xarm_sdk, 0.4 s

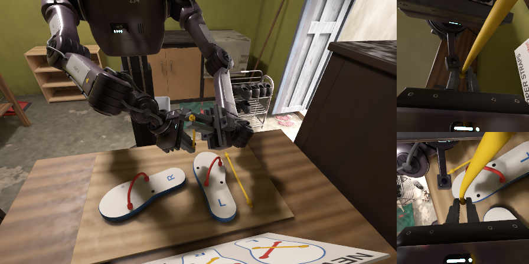R 594 131 103, -4 61 -79, 88 -35 -32, 13. L 670 111 255, 24 -81 54, 83 -12 -55, 13. Camera 1031 9 511, -75 25 -61, 29 96 3
right.set_servo_cartesian([593.8, 131.2, 102.5, -158.2, -31.7, 56.4])
right.set_gripper_position(99)
left.set_servo_cartesian([670.3, 111.2, 254.7, -45.4, 39.9, -131.4])
left.set_gripper_position(99)

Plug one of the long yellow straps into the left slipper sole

right.set_servo_cartesian([589.8, 141.6, 106.2, -160.1, -32.1, 58.1])
right.set_gripper_position(0)
left.set_servo_cartesian([680.8, 117.9, 247.8, -59.6, 30.9, -143.0])
left.set_gripper_position(0)
